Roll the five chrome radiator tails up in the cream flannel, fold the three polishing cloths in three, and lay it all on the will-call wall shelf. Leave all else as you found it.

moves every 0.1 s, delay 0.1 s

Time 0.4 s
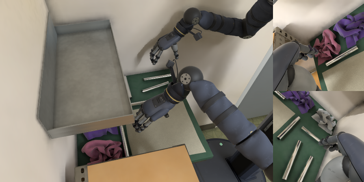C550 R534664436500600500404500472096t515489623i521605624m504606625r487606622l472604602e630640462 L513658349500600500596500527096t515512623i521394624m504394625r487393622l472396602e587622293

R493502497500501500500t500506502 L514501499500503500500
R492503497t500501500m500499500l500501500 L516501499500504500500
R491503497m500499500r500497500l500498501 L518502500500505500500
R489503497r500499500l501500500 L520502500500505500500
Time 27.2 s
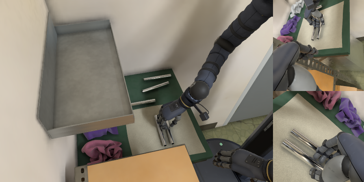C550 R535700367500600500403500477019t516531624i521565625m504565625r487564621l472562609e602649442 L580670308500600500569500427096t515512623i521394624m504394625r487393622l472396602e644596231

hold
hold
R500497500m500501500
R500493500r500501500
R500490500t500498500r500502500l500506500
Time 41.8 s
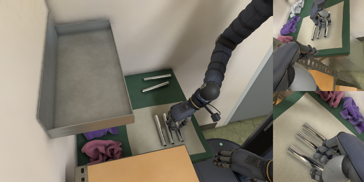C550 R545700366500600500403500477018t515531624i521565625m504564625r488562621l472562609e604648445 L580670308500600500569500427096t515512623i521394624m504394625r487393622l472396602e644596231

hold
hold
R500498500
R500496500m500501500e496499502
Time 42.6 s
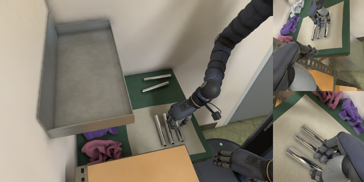C550 R545698366500600500403500477019t515530624i521565625m504564625r488564621l472565609e603648446 L580670308500600500569500427096t515512623i521394624m504394625r487393622l472396602e644596231

R498491499t500493501i500505501m500506501r500506500l500506500
R496495499501501500500i500504500r500504500l500504500
R494498499t500491500i500508500m500509500r500508500l500508500
R493499499t500498500i500502500m500502500r500502500l500502500
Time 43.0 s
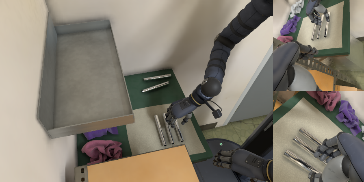C550 R544694366500600500403500477032t515523625i521570626m504570626r488571622l472573609e602648446 L580670308500600500569500427096t515512623i521394624m504394625r487393622l472396602e644596231

R494500498t500491500i500509500m500509500r500509500l500508500
R494500498t500498500i500503500m500502500r500502500l500502500
R494499499t500490500i500510500m500510500r500510500l500510500
R494499499t500498500i500502500m500502500r500502500l501503500
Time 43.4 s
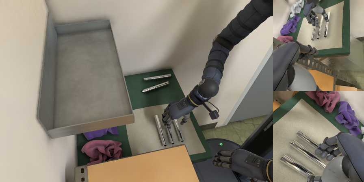C550 R541694365500600500403500477047t515516625i521578626m504578626r488578622l472580610e600648444 L580670308500600500569500427096t515512623i521394624m504394625r487393622l472396602e644596231

R494500498t500490500i500509500m500509500r500509500l501509499
R494500498t501497500i500502500m500502500r500502500l500502499
R494499499t501489500i500510500m500510500r500510500l500506499
R494499499t500496500i500504500m500504500r500504500
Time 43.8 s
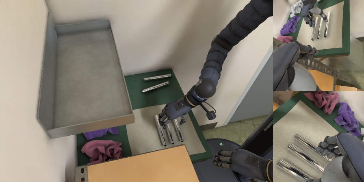C550 R539694364500600500403500478061t515509625i521585626m504585626r488586622l473588609e598648443 L580670308500600500569500427096t515512623i521394624m504394625r487393622l472396602e644596231

R495499499t500489500i500511500m500511500r500511500l500509497
R496499499t500495499i500505499m500505499r500505500l500505498
R497500499t500488499i500511499m500512499r500512500l500508496
R498500499t500489498i500509499m500512500r500509500l500508496
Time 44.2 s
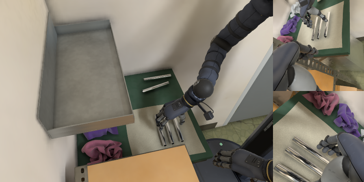C550 R536693364500600500403500477080t515499625i521595626m504595626r488595622l472596607e597648442 L580670308500600500569500427096t515512623i521394624m504394625r487393622l472396602e644596231

Rr500508500l500508496
Ri500504499r500505499
R500500500t500498500
hold
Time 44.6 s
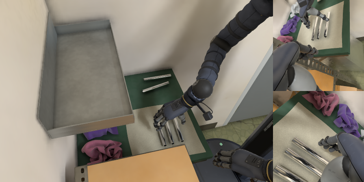C550 R536693364500600500403500477096t515489623i521604625m504606626r487605622l472604602e597648442 L580670308500600500569500427096t515512623i521394624m504394625r487393622l472396602e644596231

hold
R500502500
R500505501
R500508501
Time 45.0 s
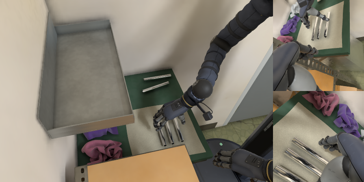C550 R536694363500600500403500478096t515488623i521606624m504606626r487607621l472604602e597648442 L580670308500600500569500427096t515512623i521394624m504394625r487393622l472396602e644596231

R500509501499500500500
R501510501
R501509501
R501508500
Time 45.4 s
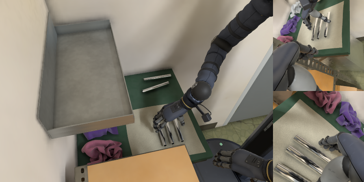C550 R536698364500600500403500477096t515488623i521606624m504606626r487607621l472604602e598648442 L580670308500600500569500427096t515512623i521394624m504394625r487393622l472396602e644596231

R500506500
hold
hold
R500500500t500503501i500498501m500497500r500497500l500498501
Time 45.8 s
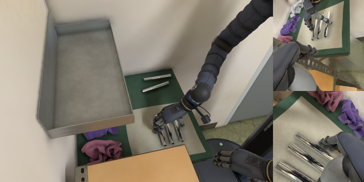C550 R536700364500600500403500477096t515488623i521606624m504606626r487607621l472604602e598648442 L580670308500600500569500427096t515512623i521394624m504394625r487393622l472396602e644596231

hold
Rt500505501i500497501m500496500r500495500l500498501
Rm500501500l499499501
Rt500506502i500497501m501500500
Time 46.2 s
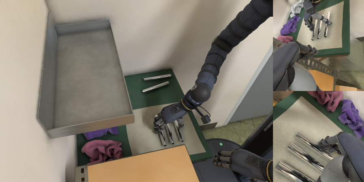C550 R536700364500600500403500477096t515492624i521603625m504603626r488603621l473600605e598648442 L580670308500600500569500427096t515512623i521394624m504394625r487393622l472396602e644596231

Rt500505501i500497501
Rm500499500r500496500l500498501
hold
hold
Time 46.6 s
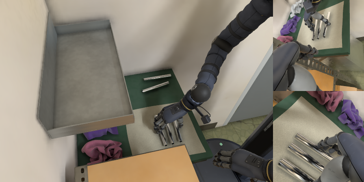C550 R536700364500600500403500477090t515497625i521601626m504603626r488599621l472599605e598648442 L580670308500600500569500427096t515512623i521394624m504394625r487393622l472396602e644596231

hold
hold
hold
hold
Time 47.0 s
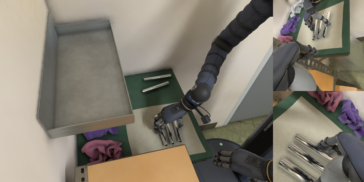C550 R536700364500600500403500477089t515497625i521600626m504603626r488598621l472598606e598648442 L580670308500600500569500427096t515512623i521394624m504394625r487393622l472396602e644596231

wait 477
R500500501500501499500t500506501i499497501m500498500
R500499502t500510501i499495501m500497500
Rt500515502i499492502m500496501
R500499501501500500500t500515501i500492501m500495500r500499500l500499500
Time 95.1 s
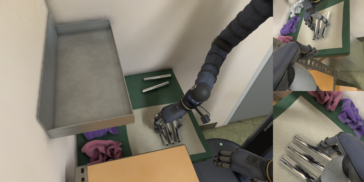C550 R536700364501600500402501478080t515504626i521597627m504601626r488598621l472598606e598648442 L580670308500600500569500427096t515512623i521394624m504394625r487393622l472396602e644596231

R500500500t500512500i500493500m500496500r500498500
Rl500499500
Rt500505499i500497500m500497500r500497500l500499501
Rt500504499i500496500m500496500r500496500l500497502
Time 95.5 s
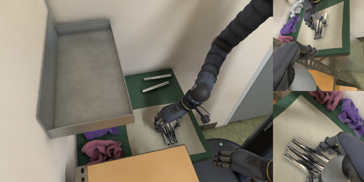C550 R536700364501600500402501478060t515517626i521589627m504597626r488596621l472596606e598648441 L580670308500600500569500427096t515512623i521394624m504394625r487393622l472396602e644596231

Rt501504498i500495499m500496499r500496500
Rt500486498i501500498m500493500r500494501l501494502
Rt500478498i501507498m500499500r500500501l500499500
Rt499481499r500501500
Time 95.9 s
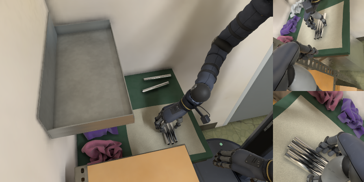C550 R536700364501600500402501478060t516513625i521586626m504590625r488590622l473591608e598648441 L580670308500600500569500427096t515512623i521394624m504394625r487393622l472396602e644596231

Rt500492500i500504500l500502500
Rt500505500i500496500m500496500r500496500l500497501
Rt500507501i500496501m500498500
Rt500503500i500498500m500497500r500497500l500497501
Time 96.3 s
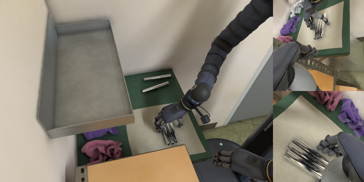C550 R536700364501600500402501478071t515503624i521589625m504590626r488590622l472591608e598648441 L580670308500600500569500427096t515512623i521394624m504394625r487393622l472396602e644596231

Rt500503500i500499500r500498500
Rt500510500i500495500m500497500r500499500
Rt500501500i499500500m500499500
Rt500507500i500496500m500496500r500495500l500495500
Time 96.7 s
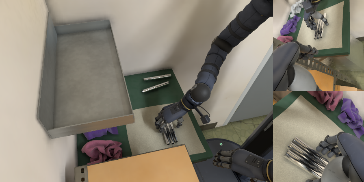C550 R536700364501600500402501478061t515511625i521586626m504587626r488587622l472589609e598648441 L580670308500600500569500427096t515512623i521394624m504394625r487393622l472396602e644596231

Rt500501500i500498500r500497500
Ri500497500m500495500r500496500
Rt500501500i500499500m500499500r500496500l500497500
Rt500509499i500496500m500498500
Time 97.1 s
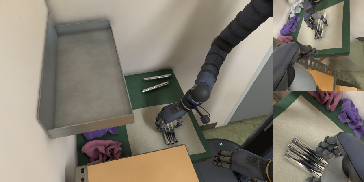C550 R536700364501600500402501478056t515512625i521584626m504583626r488583622l472584609e598648441 L580670308500600500569500427096t515512623i521394624m504394625r487393622l472396602e644596231

Rt501516498i500493499m500497499r499500500l500501500
Rt500510498i500495499m500498499r500499500l500499500
Rt501510498i500494499m500497499l500499500
Rt500508499m500498500
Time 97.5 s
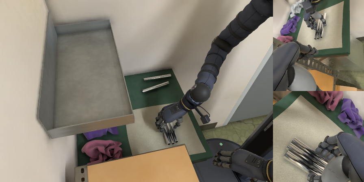C550 R536700364501600500402501478046t515521624i521582625m504582625r487581622l472583609e598648441 L580670308500600500569500427096t515512623i521394624m504394625r487393622l472396602e644596231

Rt501512498i500489499m500493499r500495500l500496500
Rt500507499i500492500m500494500r500494500l500495500
Rt500502500i500495500m500496500l500495500
Rt500495500r500501500l500501500
